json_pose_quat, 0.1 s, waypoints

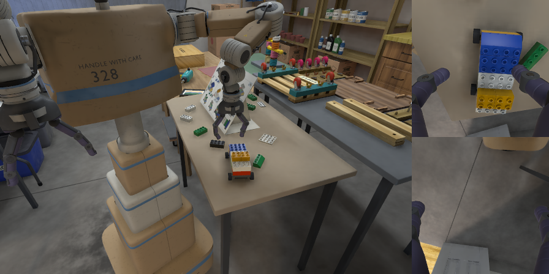R 318 -260 307, 0 0 -100, 0 100 0, 126, tips 0 -74 146, 0 74 147. L 268 287 128, 0 0 -100, 50 86 0, 74, tips 0 45 146, 0 -45 147. Base. Camera 812 -232 604, -68 50 -54, 61 79 -3
{"right": {"position": [0.318, -0.260, 0.307], "rotation": [0.001, 0.000, -1.000, 0.000], "gripper": 0.126, "thumb": [0.000, -0.074, 0.146], "index": [0.000, 0.074, 0.147]}, "left": {"position": [0.268, 0.287, 0.128], "rotation": [0.002, 0.261, 0.965, 0.000], "gripper": 0.074, "thumb": [0.000, 0.045, 0.146], "index": [0.000, -0.045, 0.147]}, "base": [0.000, 0.000, 0.000]}

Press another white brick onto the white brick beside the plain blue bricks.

{"right": {"position": [0.319, -0.260, 0.306], "rotation": [0.000, 0.000, -1.000, 0.000]}, "left": {"thumb": [0.000, 0.046, 0.146]}, "base": [0.026, -0.054, 0.241]}
